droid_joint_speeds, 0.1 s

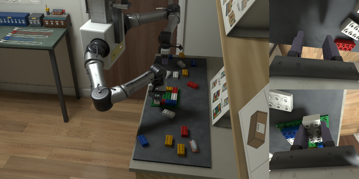R joints 69 62 -64 116 85 -101 -47, 457 -323 72, 0 0 -100, -99 -15 0, 30. L joints 97 37 -99 127 -89 83 -81, 389 109 66, 1 0 -100, 16 -99 1, 45. Torso joints 384. Base. Camera 829 -1657 1119, -29 76 -58, 94 33 -3

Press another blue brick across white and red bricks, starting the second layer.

[0.28, -0.35, -0.28, 0.31, 0.12, -0.03, 0.71, 0.77, 0.14, 0.87, -0.02, 0.31, 0.08, 0.10, -0.57, 0.52, -0.044, 0.000, 0.000, 0.00]
